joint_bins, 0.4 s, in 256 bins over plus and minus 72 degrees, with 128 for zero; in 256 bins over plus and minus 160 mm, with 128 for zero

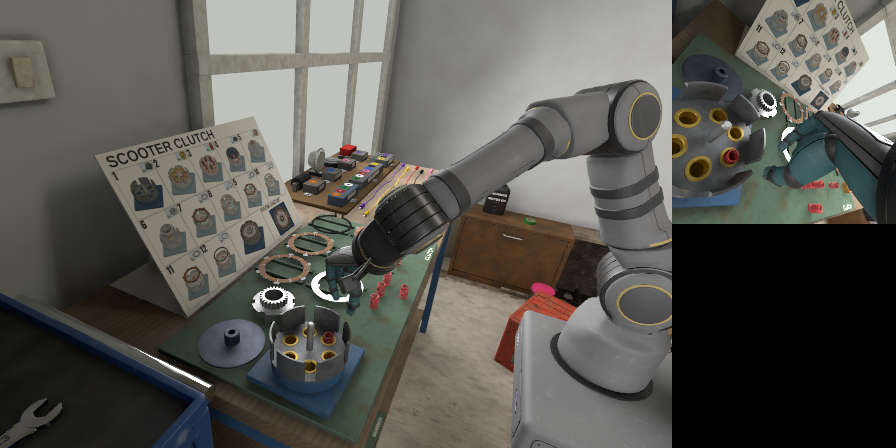R joints 5 23 51 101 -60 70 98, 462 188 916, -4 -7 -100, 86 -51 0, 15, tips 13 20 105, 13 59 106, 6 37 60. Torso joints 455. Base. Camera 303 620 1279, 35 -82 -45, -90 -42 7

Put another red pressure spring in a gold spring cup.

154 96 120 164 142 74 120 48 128 128 128 128 128 128 128 128 130 128 128 128 128
